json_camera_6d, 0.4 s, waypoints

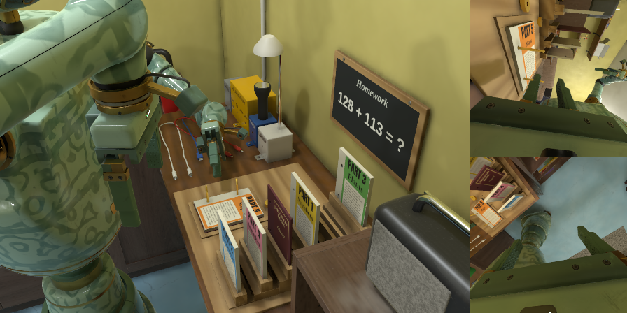R -119 38 560, 5 82 56, -9 57 -82, 110. L -50 28 1109, 9 69 -72, -15 -70 -69, 32. Base. Camera 738, -5 -82 -56
{"right": {"position": [-0.119, 0.038, 0.560], "rotation": [0.995, 0.009, -0.101, -0.088, 0.566, -0.820], "gripper": 0.110}, "left": {"position": [-0.050, 0.028, 1.109], "rotation": [0.984, -0.173, -0.044, -0.154, -0.703, -0.694], "gripper": 0.032}, "base": [0.000, 0.000, 0.000]}

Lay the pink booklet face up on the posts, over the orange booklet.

{"right": {"position": [-0.119, 0.038, 0.560], "rotation": [0.995, 0.009, -0.101, -0.088, 0.566, -0.819], "gripper": 0.110}, "left": {"position": [-0.041, 0.010, 1.051], "rotation": [0.822, -0.460, -0.336, -0.551, -0.494, -0.672], "gripper": 0.032}, "base": [0.000, 0.000, 0.000]}
